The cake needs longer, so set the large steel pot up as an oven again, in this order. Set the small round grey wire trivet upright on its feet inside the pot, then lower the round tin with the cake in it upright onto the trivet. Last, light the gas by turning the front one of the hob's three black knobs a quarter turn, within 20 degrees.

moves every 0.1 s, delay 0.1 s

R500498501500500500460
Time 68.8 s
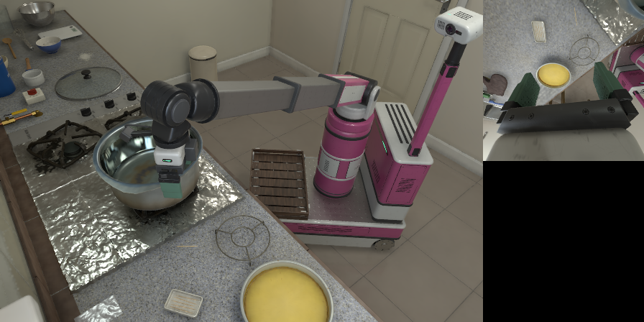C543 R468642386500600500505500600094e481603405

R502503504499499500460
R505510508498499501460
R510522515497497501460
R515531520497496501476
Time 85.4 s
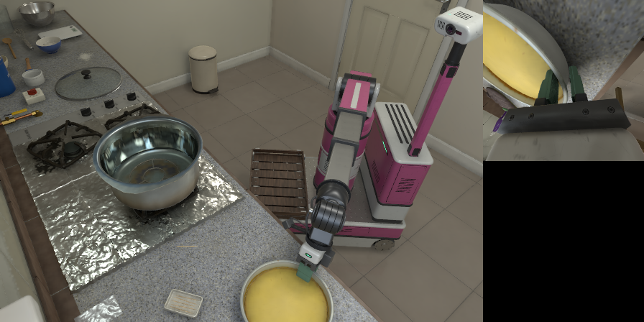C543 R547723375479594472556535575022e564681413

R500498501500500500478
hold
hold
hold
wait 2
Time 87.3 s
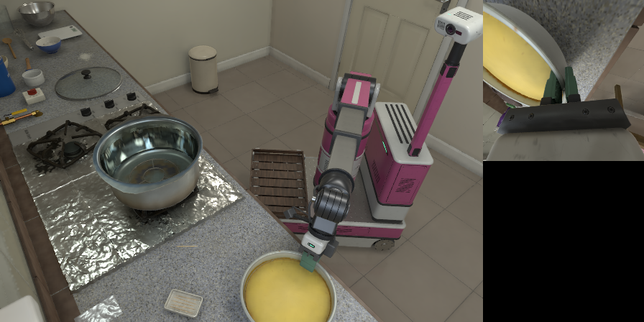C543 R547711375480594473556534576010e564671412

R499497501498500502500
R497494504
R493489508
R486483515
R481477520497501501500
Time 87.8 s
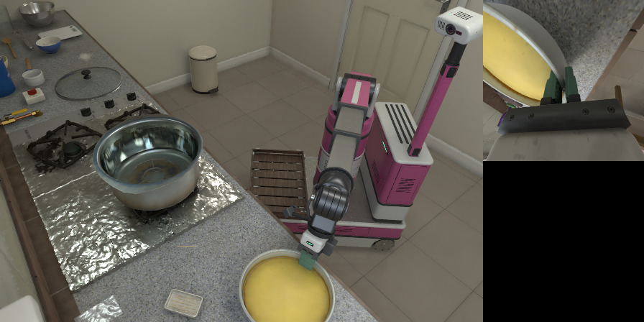C543 R546710377479594473556534576010e563670414

R475472526
R470468531498502502500
R467465534
R466463535498502502500
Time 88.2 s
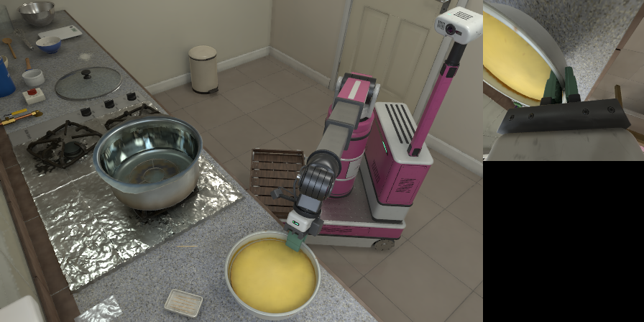C543 R536701386479594472557535574010e555662423

R466463535
R465463535498502501500
R466464535
R466464535499502502500
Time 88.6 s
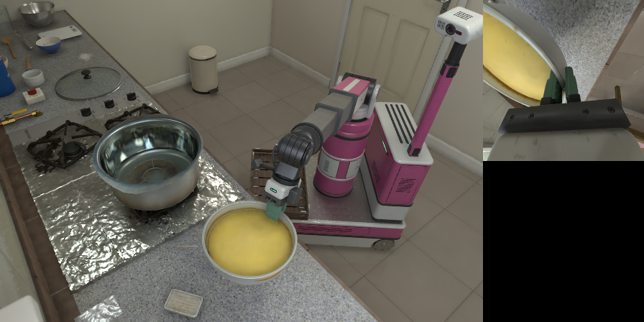C543 R520685402478594472559535573010e539646438

R465465536
R464467536498502502500
R464471538
R462474539498502501500
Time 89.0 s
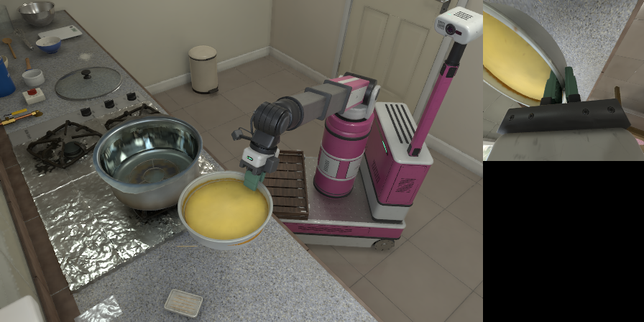C543 R508674414478594473560535572010e530638447

R461478540
R460482541499502502500
R460485542
R459490542499502502500
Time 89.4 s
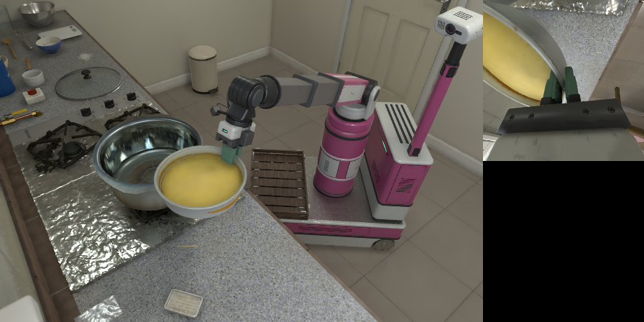C543 R490665432477594474562535570010e512629465

R459494542
R459497543498502501500
R459499543
R459500543498502502500
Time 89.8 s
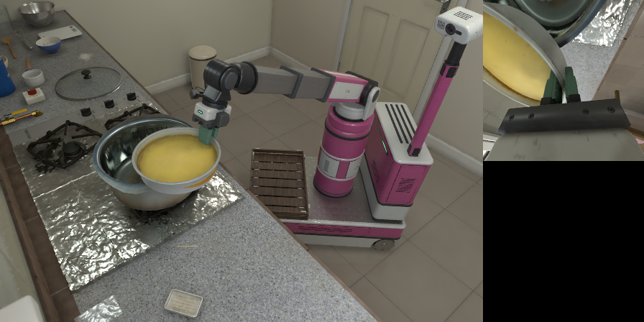C543 R475664447477594474563535569010e501629476

R460500542
R461500541499502502500
R464500537
R470499531
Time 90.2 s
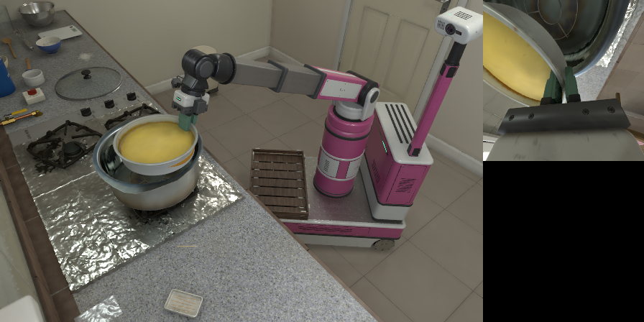C543 R456666465476594475565535568010e483630494

R477498524498501502500
R484498517
R490497511
R496497505
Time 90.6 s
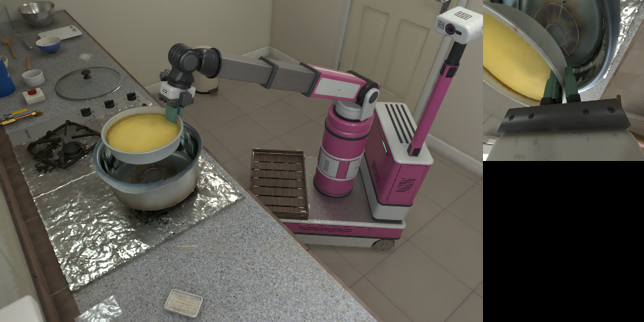C543 R447666474476594475566535567010e477631501

hold
hold
hold
R499505500
R499514500499500501500
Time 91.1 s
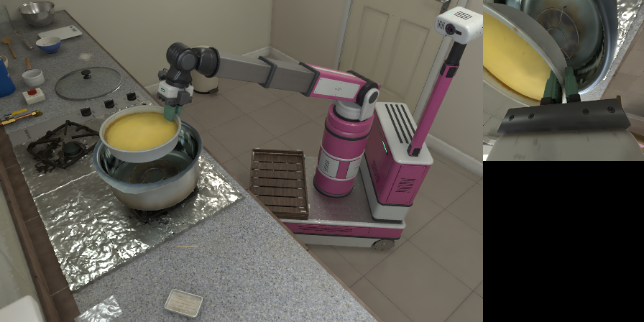C543 R447666474475594475566535567010e476632501

R498521499
R498523499499500501500
R498525500500500500500
R499524500501500499500
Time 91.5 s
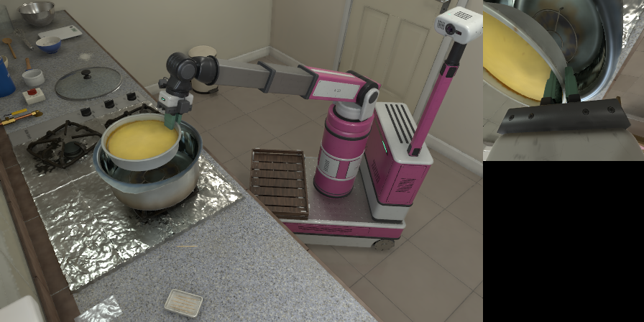C543 R446677474476594476566534567010e475641500

R498523500502500498500
R498522499504500496500
R499518500505500494500
R500515500506500494500
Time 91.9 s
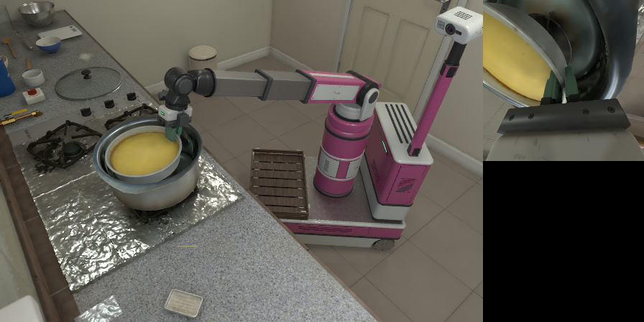C543 R445686473481596481568526569010e473648497

R501513502506500494500
R501512502506500493500
R501510503506500493500
R502508503505500495500
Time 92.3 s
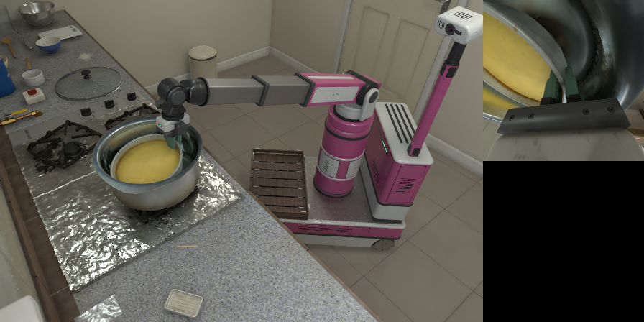C543 R446693473492599492570511571010e468653492

R503510504505500495500
R502511503504500496500
R501512502504500496500
R501511502504500496500
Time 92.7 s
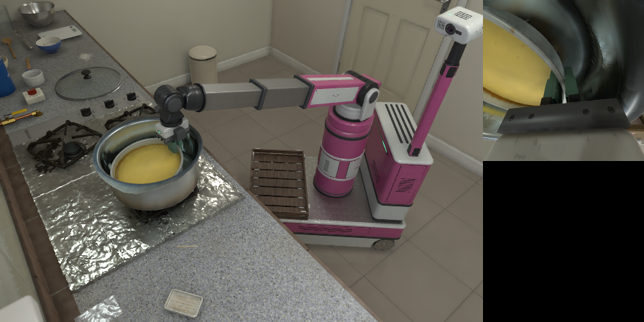C543 R446699474498600498570503571009e466658490

R501511502
R501510501
R500506501502500497500
hold
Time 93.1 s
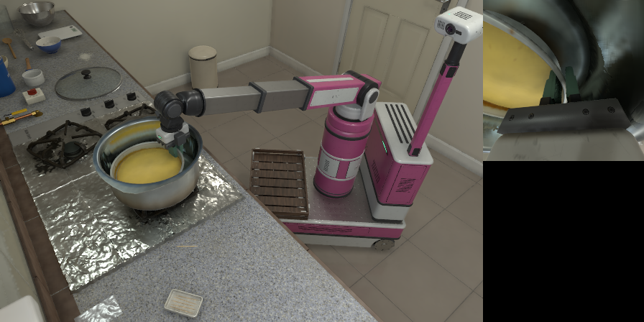C543 R446703474499600500570501571011e465661489

hold
hold
R501500502503500497510
R501500502503500497507
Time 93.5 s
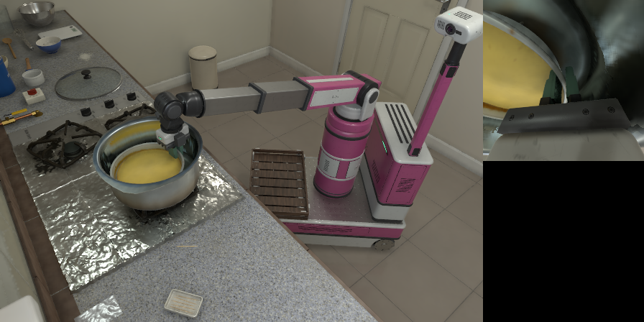C543 R446703474500600500570500571016e465661489

R500500501
hold
hold
hold
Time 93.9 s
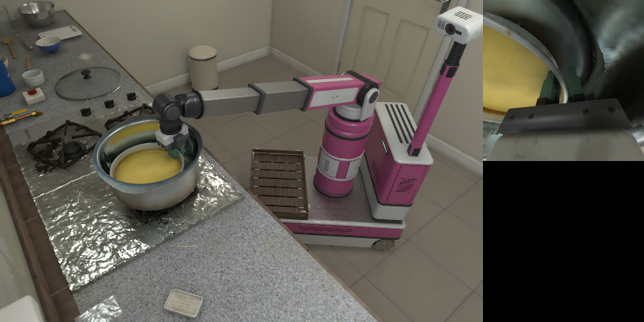C543 R446704474502600502570497571018e464661488

R500489502
R500480502
R500472501500499500500
R499469499500497500500
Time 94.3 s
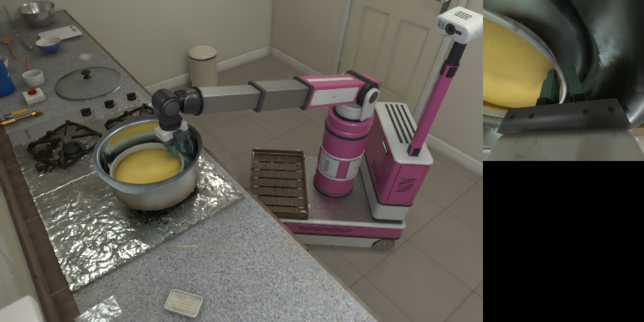C543 R446699475502600502570497571018e464658488

R496461497500494500500
R494453498500490500500
R491450507500486500500
R488454519499484500500
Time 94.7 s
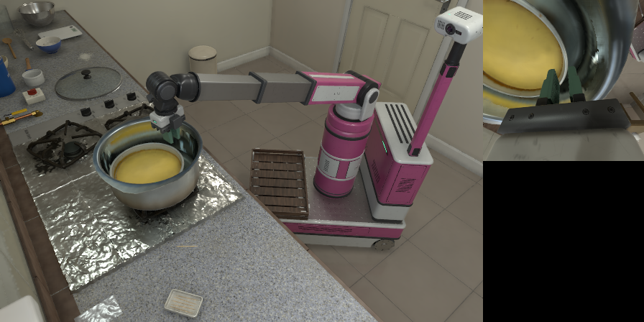C543 R444680474502600503560497580018e462640488

R481470535499484500500
R476487547500485500500
R472498553499486502500
R471500553498487504500
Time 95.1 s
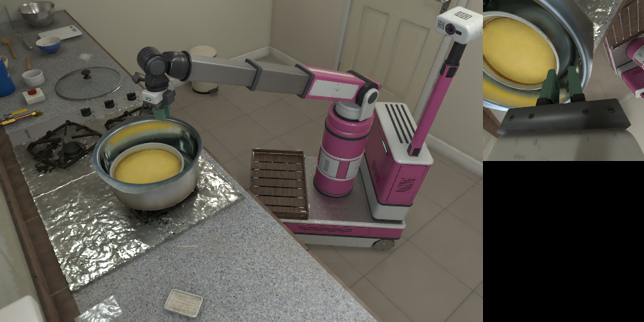C543 R435672491500600502541498591018e454633503

R470502553498487505500
R470503553499486505500
R471506553499486504500
R472508553500486504500
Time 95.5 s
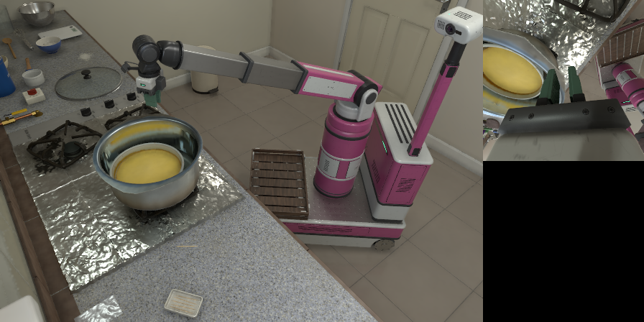C543 R424673509495600499525502597018e448634518

R472511552501486503500
R472513551501486502500
R472516551501486501500
R473518551502487501500
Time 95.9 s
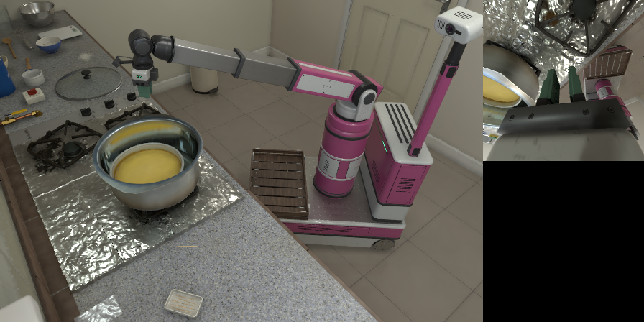C543 R412679530492600498505503600018e439638538

R474519550502487500500
R474520550502486499500
R473521550502486499500
R474521549502486498500
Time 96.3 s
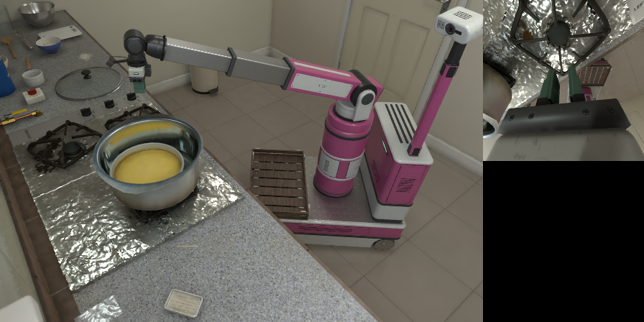C543 R399688553493600499483500599018e426648560

R474520549502487498500
R474520550501487497500
R474520550501486497500
R474520549501486497500
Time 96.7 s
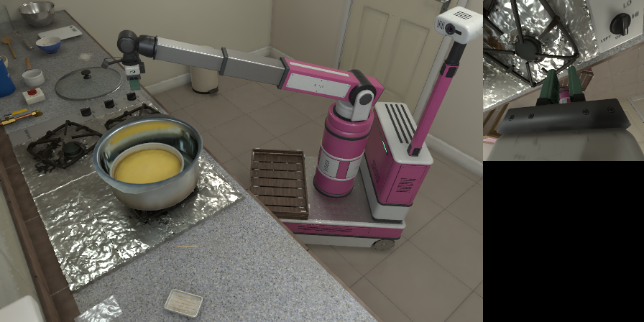C543 R388697573497600499464499593018e413655578

R474521549501486498500
R475520549500487498500
R477518545500488498500
R479516539500489499500
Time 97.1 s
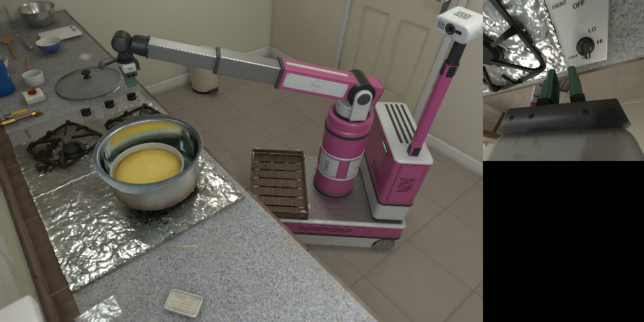C543 R378706592500600499447501585018e402663595

R484511529501492500500
R490507519501495500500
R495503509
R498500504500499500500
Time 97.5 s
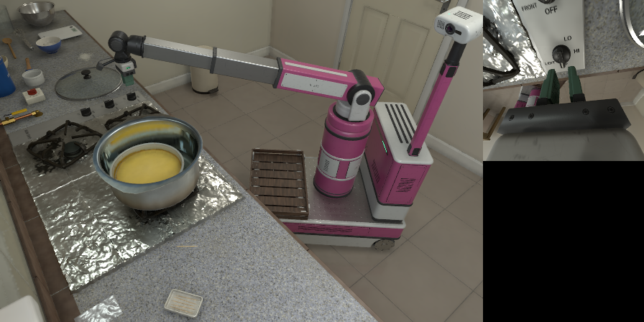C543 R373709600501600500440500580018e397666602

hold
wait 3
R500500499
hold
R501500499
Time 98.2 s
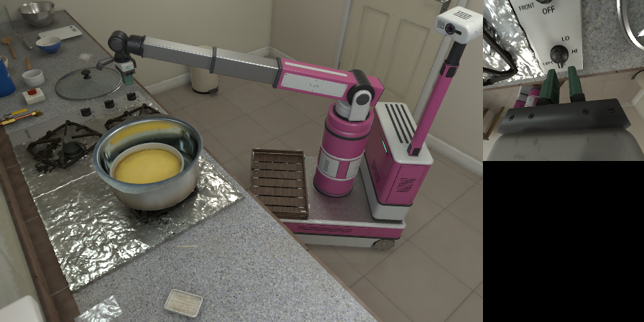C543 R373709600501600500440500580018e397666602

hold
hold
hold
R500507499500500500512
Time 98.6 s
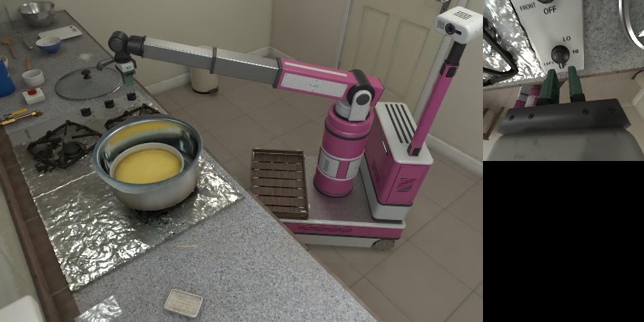C543 R373710600501600500440500580018e397666602

R500515497
R501520496
R501520496
R501517497
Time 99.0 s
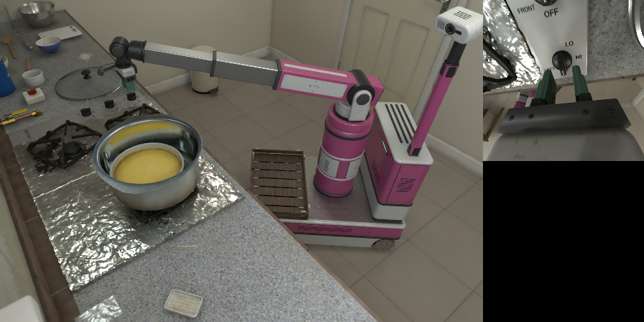C543 R373716599501600500440500580030e397671601

R500515499
R500513500
R500511500
R500506500
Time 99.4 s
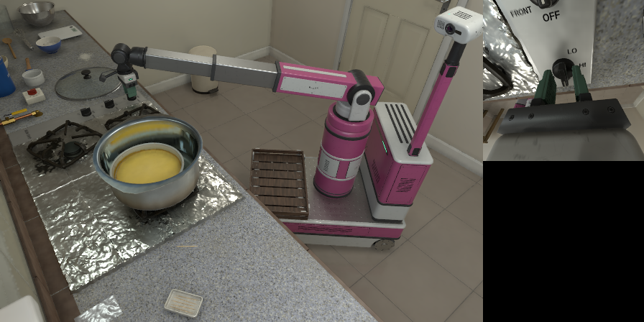C543 R373722598501600500440500580030e397678601

hold
hold
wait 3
R500498501
hold
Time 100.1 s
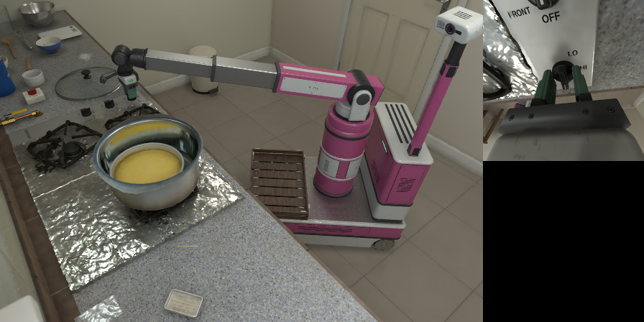C543 R373724598501600500440500580030e397679601

R500499501
hold
hold
R500499501500500500470
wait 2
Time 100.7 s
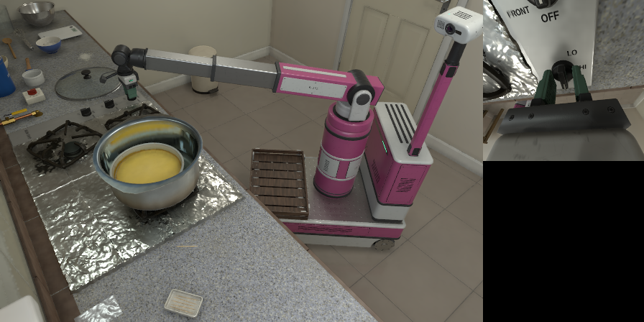C543 R373723599501600500440500580028e397679601

R500499500
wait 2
R500499500500493500500
R500499500500484500500
R500499500500473500500
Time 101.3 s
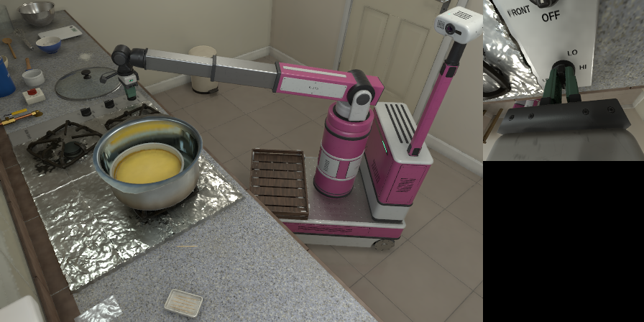C543 R373723599501600500435500576011e397679601

R500499500499465500500
R500499500499459500500
R500499500499457500500
R500499500499456500500
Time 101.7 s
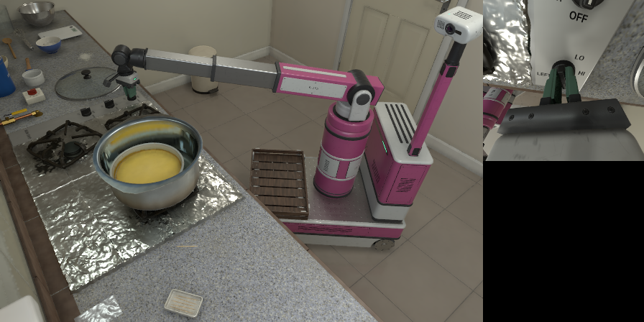C543 R373723599500600500409500542011e397679601

R500499500499456500500
R500499500499457500500
R500499500499460500500
R500499500499466500500
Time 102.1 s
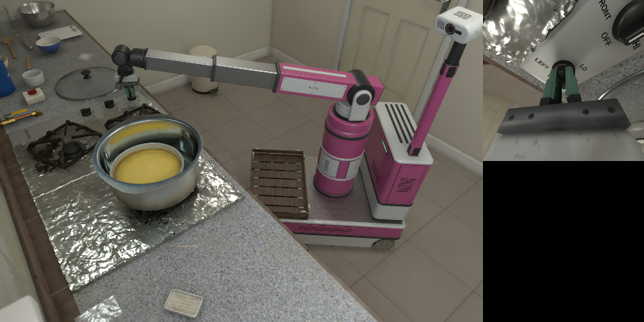C543 R373723599500600501402500481011e398679601

R501499500499473500500
R501499500499480500500
R501499500499487500500
R501499500499493500500
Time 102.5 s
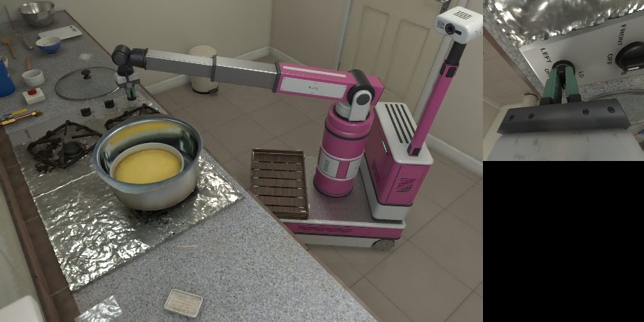C543 R373723599500600501418500442011e398679601

hold
hold
R501499500499501500529
hold
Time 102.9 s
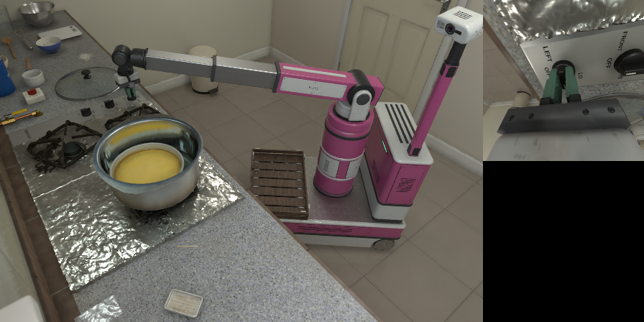C543 R373723599500600501421500439011e398679601

hold
hold
R500499501500500500500
hold
hold
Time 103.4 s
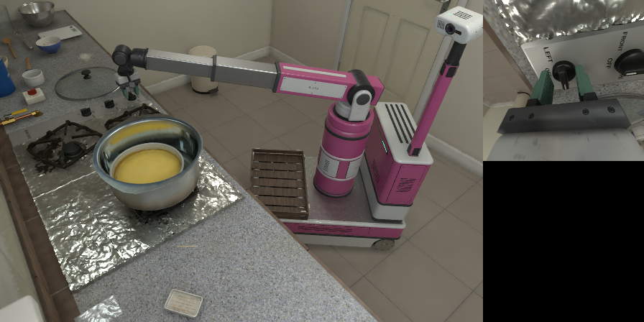C543 R373723599500600500421500439040e398679601

R499492500
R499483500
R500473500
R500467501
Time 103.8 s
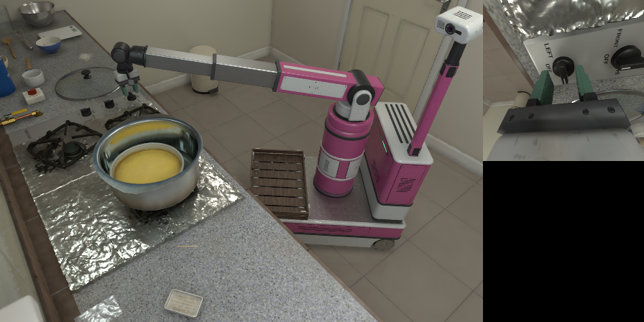C543 R373718599500600500421500439040e398674601

R500464501
R500466501
R500474500
R500482500
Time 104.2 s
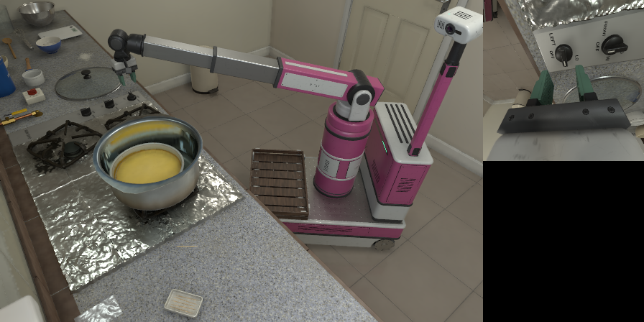C543 R373705599500600500421500439040e397662601

R500490500
hold
hold
hold
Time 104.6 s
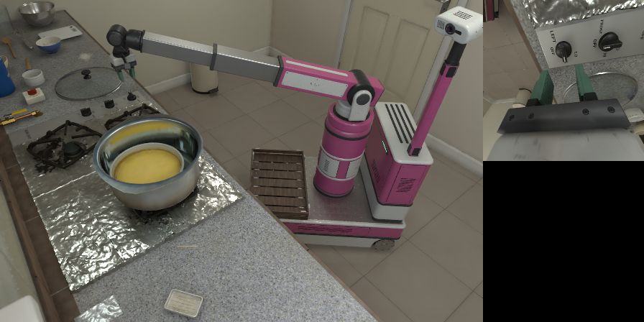C543 R373702599500600500421500439040e397660601

hold
hold
hold
hold
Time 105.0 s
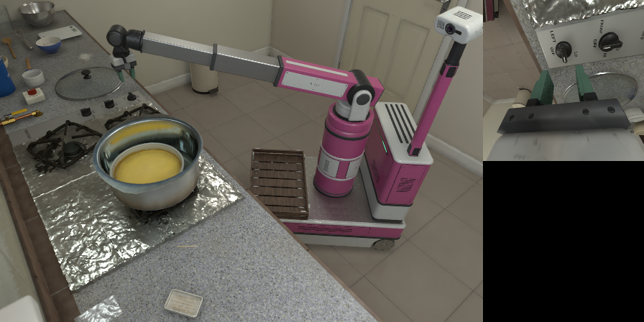C543 R373702599500600500421500439040e397660601

hold
hold
hold
hold
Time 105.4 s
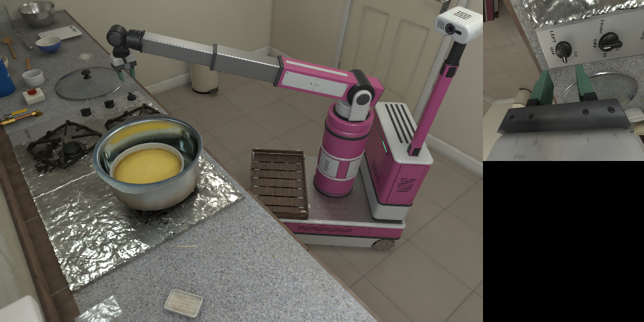C543 R373702599500600500421500439040e397660601

done
